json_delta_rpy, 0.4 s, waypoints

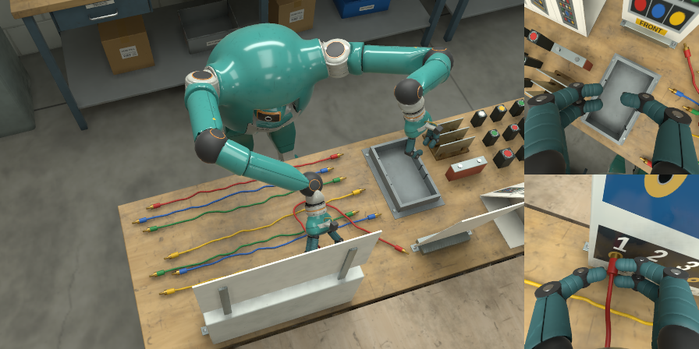R 710 -31 971, 80 -1 -60, 21 -93 29, 10, tips 0 -15 129, 12 13 130, -12 10 127. L 510 345 1093, 35 31 -89, 42 -89 -15, 22, tips 0 20 130, 12 -19 131, -12 -19 131. Base. Camera 1145 -378 2390, -47 16 -87, 31 95 0

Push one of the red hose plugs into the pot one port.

{"right": {"position": {"x": -14.7, "y": -1.9, "z": 6.2}, "rotation": {"roll": 0.0, "pitch": -0.1, "yaw": -0.3}, "grip": 0.16, "thumb": {"thumb_x": 0.0, "thumb_y": -3.0, "thumb_z": 0.7}, "index": {"index_x": 0.0, "index_y": 4.0, "index_z": 0.7}, "middle": {"middle_x": 0.0, "middle_y": 9.6, "middle_z": 5.1}}, "left": {"position": {"x": 0.2, "y": -0.1, "z": -0.2}, "grip": 0.18, "thumb": {"thumb_x": 0.0, "thumb_y": 0.1, "thumb_z": 0.0}, "index": {"index_x": 0.0, "index_y": -0.7, "index_z": -0.3}, "middle": {"middle_x": 0.0, "middle_y": -0.7, "middle_z": -0.3}}, "base": {"forward": -0.3, "left": 0.0, "turn_left": 0.0}}
